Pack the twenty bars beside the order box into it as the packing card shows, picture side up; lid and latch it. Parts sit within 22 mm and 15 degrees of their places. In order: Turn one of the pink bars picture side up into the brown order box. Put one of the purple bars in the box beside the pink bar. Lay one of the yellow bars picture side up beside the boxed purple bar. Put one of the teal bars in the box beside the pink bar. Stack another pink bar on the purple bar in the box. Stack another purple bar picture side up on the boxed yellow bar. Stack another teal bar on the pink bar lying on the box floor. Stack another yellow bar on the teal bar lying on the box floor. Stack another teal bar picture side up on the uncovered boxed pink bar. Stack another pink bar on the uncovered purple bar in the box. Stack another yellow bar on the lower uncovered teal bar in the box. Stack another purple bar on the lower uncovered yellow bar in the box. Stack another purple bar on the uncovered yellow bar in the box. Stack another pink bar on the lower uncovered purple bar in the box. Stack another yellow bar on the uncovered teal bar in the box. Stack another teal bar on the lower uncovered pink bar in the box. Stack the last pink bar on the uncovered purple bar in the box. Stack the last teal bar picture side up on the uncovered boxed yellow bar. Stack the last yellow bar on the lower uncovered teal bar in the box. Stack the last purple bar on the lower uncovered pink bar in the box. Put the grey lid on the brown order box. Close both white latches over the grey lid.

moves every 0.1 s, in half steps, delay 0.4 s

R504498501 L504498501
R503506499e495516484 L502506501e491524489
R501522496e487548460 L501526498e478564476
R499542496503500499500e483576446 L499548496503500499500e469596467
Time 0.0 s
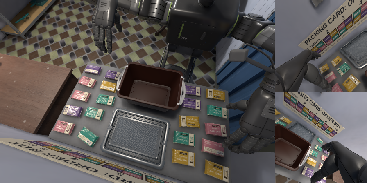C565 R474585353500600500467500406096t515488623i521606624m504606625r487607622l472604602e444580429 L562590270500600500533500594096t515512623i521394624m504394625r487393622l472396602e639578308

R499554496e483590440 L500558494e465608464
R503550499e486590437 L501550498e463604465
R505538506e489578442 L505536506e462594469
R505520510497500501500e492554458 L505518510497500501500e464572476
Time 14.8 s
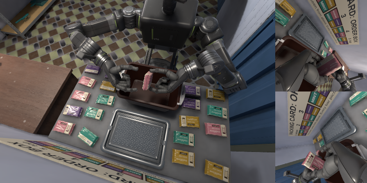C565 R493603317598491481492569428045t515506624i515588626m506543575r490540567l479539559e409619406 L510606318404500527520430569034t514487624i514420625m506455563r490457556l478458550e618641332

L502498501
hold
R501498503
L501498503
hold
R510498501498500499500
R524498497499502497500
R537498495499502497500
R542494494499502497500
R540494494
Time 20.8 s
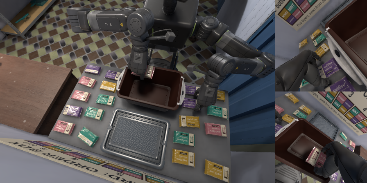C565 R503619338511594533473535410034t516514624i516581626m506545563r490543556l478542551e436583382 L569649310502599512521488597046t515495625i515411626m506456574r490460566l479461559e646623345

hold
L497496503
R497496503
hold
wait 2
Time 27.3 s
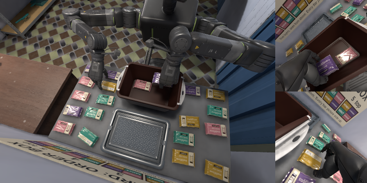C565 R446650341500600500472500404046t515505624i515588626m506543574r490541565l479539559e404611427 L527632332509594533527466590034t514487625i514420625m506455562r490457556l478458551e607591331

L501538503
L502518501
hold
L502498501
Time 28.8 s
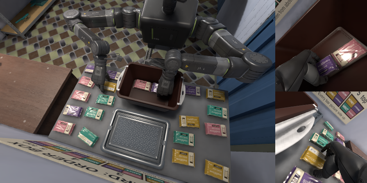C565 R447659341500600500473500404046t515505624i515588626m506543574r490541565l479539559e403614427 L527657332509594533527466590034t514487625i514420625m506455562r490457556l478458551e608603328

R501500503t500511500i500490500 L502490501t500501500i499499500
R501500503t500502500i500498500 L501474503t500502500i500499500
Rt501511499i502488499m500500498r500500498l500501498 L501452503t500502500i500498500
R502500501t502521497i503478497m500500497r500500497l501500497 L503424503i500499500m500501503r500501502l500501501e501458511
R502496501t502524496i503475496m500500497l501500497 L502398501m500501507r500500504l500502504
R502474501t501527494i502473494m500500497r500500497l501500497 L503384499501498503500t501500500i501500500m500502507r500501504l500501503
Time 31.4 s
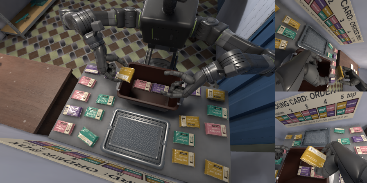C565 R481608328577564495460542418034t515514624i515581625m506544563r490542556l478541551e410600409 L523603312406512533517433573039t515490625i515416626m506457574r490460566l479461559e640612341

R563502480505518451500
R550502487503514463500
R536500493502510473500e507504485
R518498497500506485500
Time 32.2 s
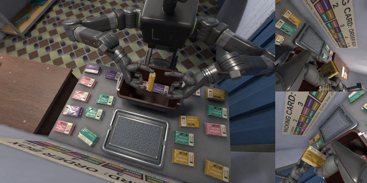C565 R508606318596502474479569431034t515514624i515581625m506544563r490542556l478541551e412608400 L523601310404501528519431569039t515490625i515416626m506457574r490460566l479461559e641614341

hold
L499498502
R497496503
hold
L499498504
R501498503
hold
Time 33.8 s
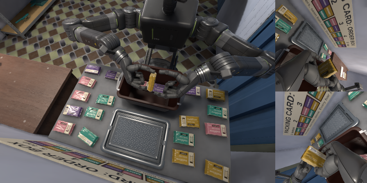C565 R508606318596500472480570431034t515514624i515581625m506544563r490542556l478541551e412608401 L516602312404499527521432570046t515495625i515412626m506457574r490460566l479461559e637614339

hold
hold
hold
L501496503
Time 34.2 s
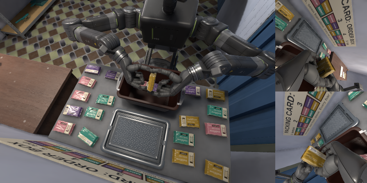C565 R508606318596500473480570431034t515514624i515581625m506544563r490542556l478541551e412608401 L511601313404499527521432570046t515495625i515412626m506457574r490460566l479461559e634611337

Lt500496500i500504500
L499498502t500490500i500510500
Lt500490500i500510500
Lt500490500i500510500
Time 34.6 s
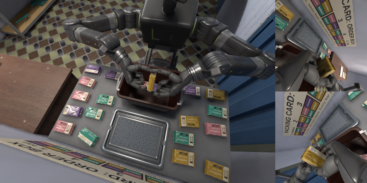C565 R508606318596500472480570431034t515514624i515581625m506544563r490542556l478541551e412608401 L511602313404499527520431570046t515495625i515412626m506457574r490460566l479461559e634611337

Lt500498500i500504500
Lt501488498i501513498m500500498r500500498l500499498
Lt501478496i502523495m500500497r500500497l501500497
Lt502475496i503525495m500500497r500500497l501500497
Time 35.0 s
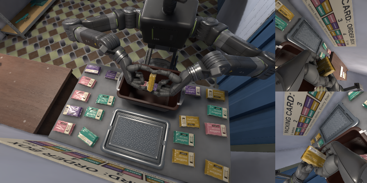C565 R508606318596500472480570431034t515514624i515581625m506544563r490542556l478541551e412608401 L511602313404499527520431570036t515489625i515419626m506457574r490460566l479461559e634611337

Lt502472495i503527494m500500497r500500497l501500498
Lm500500497r500500497l500500498
Lm500500497r500500497l500500498
Rt502520497i502480497r500501499l500501500 Lm500500497r500500497l500500498
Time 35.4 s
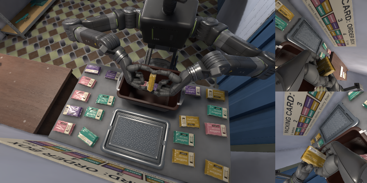C565 R508606318596500473480570431034t515514624i515581625m506544563r490542556l478541551e412608401 L511602313404499527520432570034t515488624i515420625m506457572r490460564l479461558e634611337

R499498502t501507500i501493500r500501500
Rt500499500i500501500r500499500l500499500 Lm500500497r500499498l500499498
R497498503t500499500i500501500r500499500l500499500
R494498505t500499500i500502500
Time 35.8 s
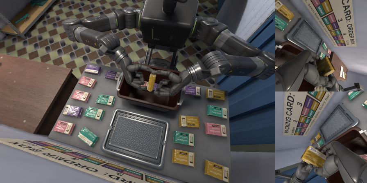C565 R508606318596500473480570431034t515514624i515581625m506544563r490542556l478541551e412608401 L511602313404499527520431570034t515488624i515421625m506457568r490460560l479461555e634611336

R479498508t500498500i500502500 Lm500499498r499499499l500499499
R461498511499500502500t500493500i500505500m500500502r500500502l501500501
R436500509498496512500t500493500i500506500m500499506r500499504l501498503 L499496502
R423504505498490525500i500503500m500500506l501499505 L499496502498500499500m500499499r500499499l500499499
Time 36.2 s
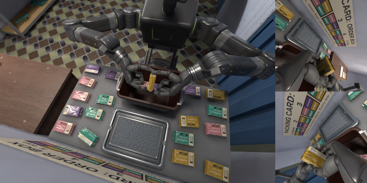C565 R508606318596500472480570431037t515512624i515583626m506544563r490542556l478541551e412608401 L511602313404499527520431570034t515487624i515421625m507457565r490459558l479460552e634611336

R420508494496484541500m500500506r500499506 L501496503494504494500
R430508482494480551500i500499500m500500505l500500502 L504496501488508486500
R438508476493478556500r500500504l500500502e514474477 L506492502481512475500
R438510476492478558500t500501500m500500502r500500502e517468474 L510490503474516464500
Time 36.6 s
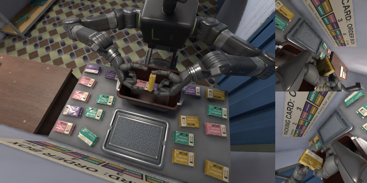C565 R498606319596505474477568430046t515506625i515589626m506544567r490541559l478539553e409610406 L511602313404499527520432570034t515487624i515421625m507456563r490459557l478459551e634611336

R436510476492478558500m500500501r500500502l501500502 L509490505466520456500
R436514476494478559500m500500501 L507492504463522452500
R438514476492478558500l500500502 L506490506463522451500
R438516476492478558500l500500501 L506490506461522450500
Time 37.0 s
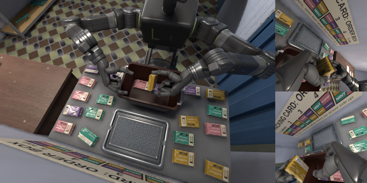C565 R484610316592538486466555424047t515504624i515588626m506544573r490540564l478539557e410609406 L511602313406514532516437575035t515487624i515421625m506455562r490458556l478458551e632609336

R435522475492478558500 L506492508461522450500
R433530474493478556500e514484481 L506494508463522452500e453446502
R429544473494478557500e510492488 L506500508463522451500e456444507
R427554473493480554500e505502491 L508512509463522451500
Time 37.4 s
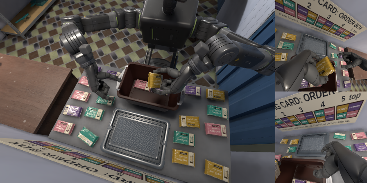C565 R469614311571571497460536416046t515505624i515588626m506544574r490540566l478539559e413603401 L514602314423552537510453588035t515487624i515421625m506455562r490458556l478458551e625600334

R426562474492482550500 L507528511461522452500
R426568474494484546500 L509544511463522452500
R434572477496486541500 L509552511466520456500
R443574480495488534500 L510552509469518459500
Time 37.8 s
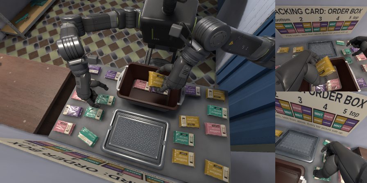C565 R454623306538592502464517408046t515505624i515588626m506544574r490540566l478539559e416600397 L516603315453583529512474596035t515488624i515421625m506455562r490458556l478458551e616588335

R464568488497490522500 L508544509475516467500
R483554495496496511500e496518501 L506530508482510477500
R498530499 L505514506491506489500
R502510501499500502500 L505502504497502497500
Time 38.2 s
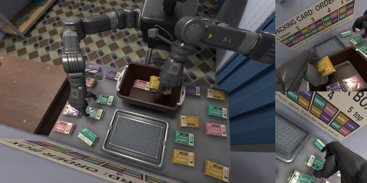C565 R438638300508600501471503404046t515505624i515588626m506544574r490540566l478539559e415604397 L518613316486598510522493597035t515488624i515421625m506455562r490458556l478458551e609583335

R504496501 L504496501
hold
hold
hold
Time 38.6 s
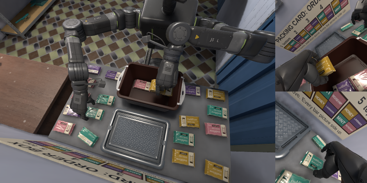C565 R434648299500600499474499403046t515505624i515588626m506544574r490540566l478539559e414608397 L520619316501600500528500596035t515488624i515421625m506455562r490458556l478458551e605582335

hold
R506496502
hold
L504498501
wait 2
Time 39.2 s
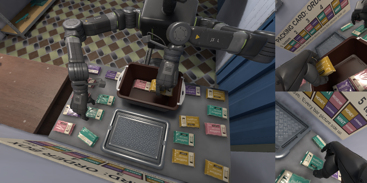C565 R434647299500600500474500403046t515505624i515588626m506544574r490540566l478539559e414608397 L520619316500600500527500596035t515488624i515421625m506455562r490458556l478458551e606582335

hold
L501518503e501504498
R501498503 L501542503
R501510504 L502572501
R501524504500498500500 L504592501
R501538504 L504604501e500546479
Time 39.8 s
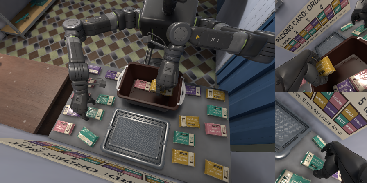C565 R434647299500600500475500403046t515505624i515588626m506544574r490540566l478539559e414608397 L520619316500600500527500596035t515488624i515421625m506455562r490458556l478458551e606582335

R501540504 L501604503e497544482
R501536504 L501594503
R501526503 L501582503t503472494r500499500
R502516501 L504562501
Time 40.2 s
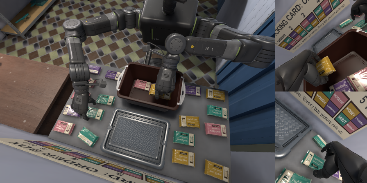C565 R434650299500600500475500403046t515505624i515588626m506544574r490540566l478539559e414609398 L520633316500600500527500596035t515488624i515421625m506455562r490458556l478458551e606587333

L501542503
L501520503
hold
R503496503
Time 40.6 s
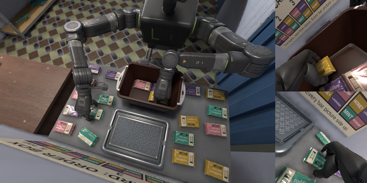C565 R434658300500600500475500403046t515505624i515588626m506544574r490540566l478539559e413612398 L520653316500600500527500596035t515487624i515421625m506455562r490458556l478458551e606596329

hold
hold
Rt500505500i500496500 L502494501t501486498i501514498
R502498501t500510500i500490500 Lt500499500i500501500
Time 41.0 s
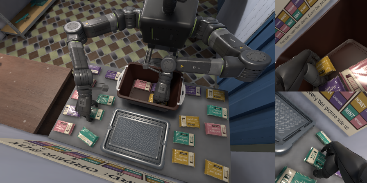C565 R434659299500600500475500403046t515505624i515588626m506544574r490540566l478539559e413612398 L520659317500600500527500596035t516487624i515421625m506455562r490457556l478458551e605600328

R502500501t500511500i500489500 L502494501t500501500i500499500
Rt500505500i500494500 L502490501t500501500i500499500
R501500503t501506499i501493499m500500499r500500499l500500499 L502474501t500501500i500498500
R501498503t502517498i502484498m500500497r500500497l501500497 L502452501t500502500i500498500e504474508
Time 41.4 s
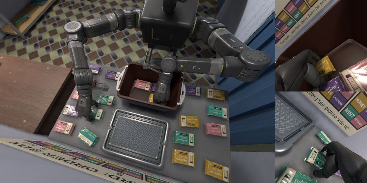C565 R434659299500600500475500403044t515506625i515587626m506544574r490540566l478539559e413612398 L520659317500600500527500596035t516488624i515421625m506455562r490457556l478458551e605600328

R501480503t502524496i503476496 L502424501t500502500i500498500e504456514
R501458503i502477496m500500497r500500497l501501497 L501400503t500501500i500499500m500501505r500502504l500501501
R502428501t501528494i502473494m500500497r500500497e508468496 L503386503t499500500m500501506r500501504l501502505
R504410501m500500497r500500497l500500498 L508386501t499499500m500500506r500503504l500502504
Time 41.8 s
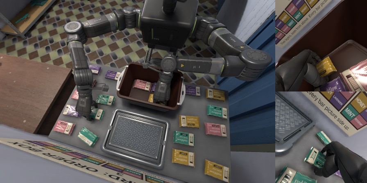C565 R434659299500600500475500403036t515512624i515581626m506544574r490540566l478539559e413612398 L520657316500600500527500596039t516490624i515418625m506455562r490457556l478458551e605599328

R508402502t502527495m500500497r500500497l500500498 L529398488502498501500m500500506r500501505l501501506
R511410506m500500497r500500497l500500498 L553422473504496499500t500499500m500500505r500501505
R527410508 L578448453504494499500m500501504r500499503l501501504
R544414514m500500497r500501498l500501498 L590476447504496499500r500500502l500500502
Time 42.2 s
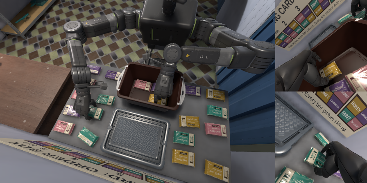C565 R434652299500600500475500403034t515513624i515580625m506544570r490540562l479540555e413610398 L520639316500600500527500596040t516491624i515416625m506456566r490459559l478459553e606589332

R562428524e515460492 L602494444507494498500l500500501
R574446530500502500500 L599498445507494498500r500500501e571526521
R583462535m500501498r500501499l500501499 L600498444505494497500e566524523
R588470534500502500500 L600496444504494499500e560524523
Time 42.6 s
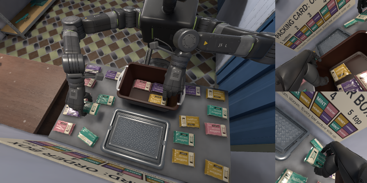C565 R436634300500600500475500403034t515513624i515580625m506544566r490540559l479540553e415603397 L529622311500600502525498597039t515490624i515416625m506456573r490460565l479461559e614585336

R588478534 L599502445504494499500e550526520
R588480534500502500500r499501499 L597510445505494497500e545528518
R588482534 L595522446505496497500e541530517
R588482534 L592534447504496499500e539536517
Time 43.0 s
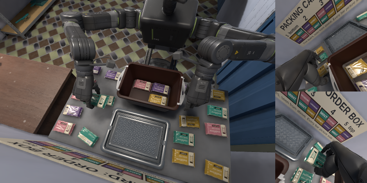C565 R450623305500600500474500403034t515513624i515580625m506544564r490541557l478541551e418595396 L549621300501600506522494597039t515490624i515416625m506457574r490460566l479461560e629590340

R590486535 L587550452503496499500e537538516
R589494537 L579566456e534538517
R584496533500502500500 L567574462
R580500534 L558580470
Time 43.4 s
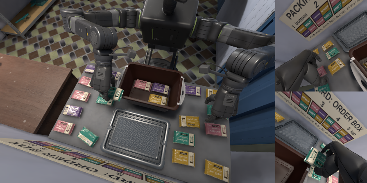C565 R468619312500600499473499404034t515513624i515580625m506545563r490542556l478542551e422590393 L569624288502599510518490598039t515490624i515416625m506457574r490460566l479461560e639596344

R563504526 L543570478
R544504520 L528552484
R521504513 L513528493
hold
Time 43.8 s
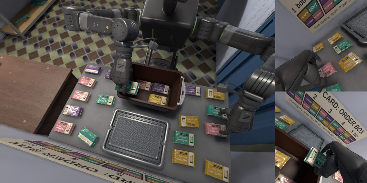C565 R486618319500600499473499404034t515513624i515580625m506545563r490542556l478542551e429585388 L585636279502599512516488598039t515490624i515416625m506457574r490460566l479461560e647603348

R499498502501500498500
R497496501
L499496502
hold
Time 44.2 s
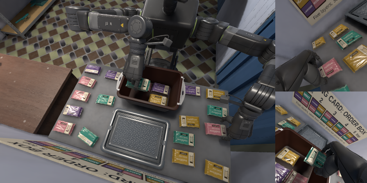C565 R496619323499600500472499404034t515513624i515580625m506545563r490542556l478542551e434583384 L592648275502599512516488598039t515490624i515416625m506457574r490460566l479461560e650609350

hold
R495498503 L497496501
hold
R497498503t501527494r500501500 L497496503
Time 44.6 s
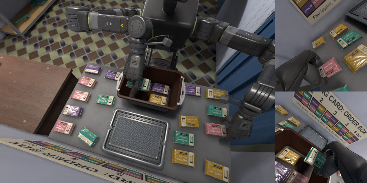C565 R496619323500600500472500404034t515513624i515580625m506545563r490542556l478542551e434583384 L592648275502599512516488598039t515490624i515416625m506457574r490460566l479461560e650609350

hold
hold
L499496502
R499508504 Lt500504500i500495500
R499528504
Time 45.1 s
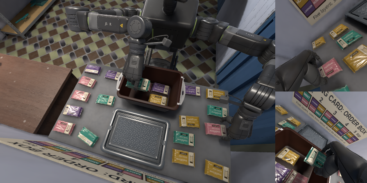C565 R496619323500600500472500404034t515513624i515580625m506545563r490542556l478542551e433583385 L592648275502599512516488598039t515490624i515416625m506457574r490460566l479461560e650609350

R499556504 L497504503
R497580501500498500500 L496518505t500502500i500499500
R499596502e487540488 L496532505
R499602504 L498540506e502508501
